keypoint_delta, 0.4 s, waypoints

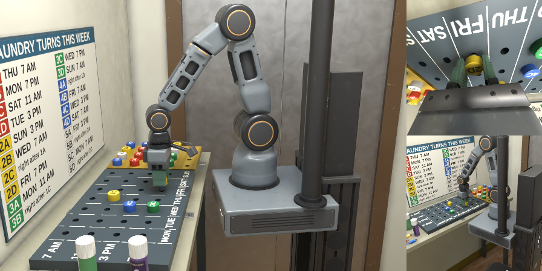R -133 481 1127, 0 100 0, -9 0 -100, 32. Base. Camera 540, 0 29 96, 100 2 0

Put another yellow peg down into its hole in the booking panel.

R500519500499500490501500510
